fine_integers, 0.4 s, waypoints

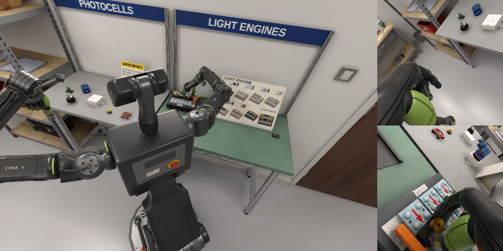R 522 -462 80, 0 -1 -100, 44 90 -1, 23, tips 15 28 124, 24 66 126, 7 66 125, -10 40 66, -21 39 59. L 380 331 334, -1 0 -100, -95 -32 1, 36, tips 15 -12 124, 15 -82 125, 6 -43 74, -10 -40 66, -22 -39 59. Base. Camera -421 118 870, 60 -38 -70, -49 -87 5
52214,-46213,7965,7059,30584,-95,2325,1545,2791,12440,2400,6589,12561,668,6642,12507,-965,4006,6571,-2149,3925,5940,38023,33086,33368,25462,-18316,-50,3587,1474,-1164,12430,1492,-8155,12550,624,-4347,7399,-987,-3982,6583,-2151,-3876,5948,0,0,0

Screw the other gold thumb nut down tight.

52100,-46304,7973,11802,29103,-120,630,1586,3882,12158,2263,5953,12410,572,6105,12338,-965,4006,6321,-2099,3925,5690,37932,33127,33383,25457,-18313,-50,3606,1478,-1165,12431,1497,-8140,12549,623,-4394,7424,-993,-3979,6574,-2130,-3875,5960,0,3,-4
